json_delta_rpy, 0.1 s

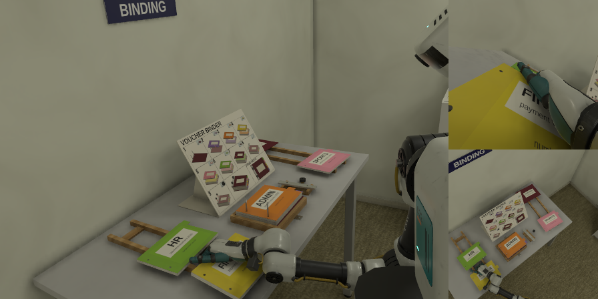R 540 -313 -8, 56 8 -82, 81 -25 53, 0, tips 65 96 80, 22 48 72, 5 47 68, -12 47 65, -29 49 70. Base. Camera 253 526 696, 22 -91 -36, -98 -20 -9

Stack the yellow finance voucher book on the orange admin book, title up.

{"arm": {"position": {"x": -0.4, "y": 0.8, "z": 1.0}, "middle": {"middle_x": 0.0, "middle_y": -0.9, "middle_z": -1.9}, "ring": {"ring_x": 0.0, "ring_y": -0.3, "ring_z": -2.4}}}
